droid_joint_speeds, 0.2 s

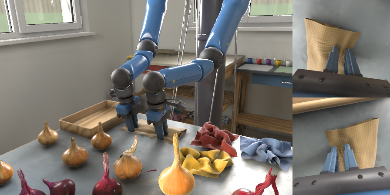R joints -19 35 51 4 -99 -74, 544 -38 17, -24 -1 -97, -97 -6 24, 18. L joints -12 28 62 4 -104 -73, 534 99 17, -24 -2 -97, 97 7 -24, 18. Torso joints 656. Base. Camera 1262 589 452, -75 -58 -31, -60 80 -3

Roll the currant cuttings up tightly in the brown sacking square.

[0.00, -0.08, 0.16, -0.02, 0.01, 0.00, 0.78, -0.01, -0.06, 0.12, -0.02, 0.03, 0.01, 0.78, -0.001, 0.000, 0.000, 0.00]
